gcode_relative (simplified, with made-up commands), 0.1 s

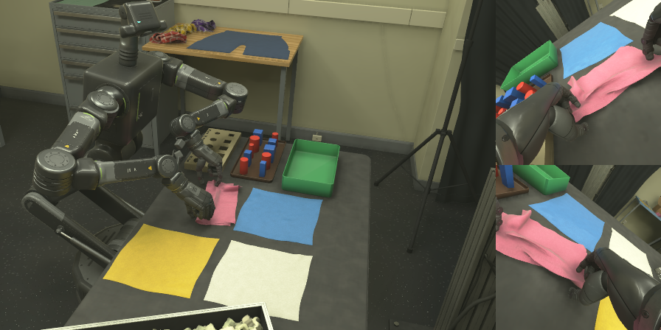R 410 -284 18, -2 12 -99, 100 9 -1, 21, tips 15 22 125, 15 72 125, 6 44 74, -10 40 66, -21 39 60. L 378 -90 19, 1 -12 -99, -100 -10 0, 21, tips 15 -21 124, 15 -72 125, 6 -43 75, -10 -40 66, -21 -39 59. Base. Camera 812 -1431 932, -19 84 -51, 97 24 4

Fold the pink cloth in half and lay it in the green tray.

T1 G91 G1 X0.3 Y0.1 Z-0.8 A0.0 B0.0 C0.0 S21.5
T2 G91 G1 X-0.2 Y0.1 Z-1.1 A0.0 B0.0 C0.0 S21.7
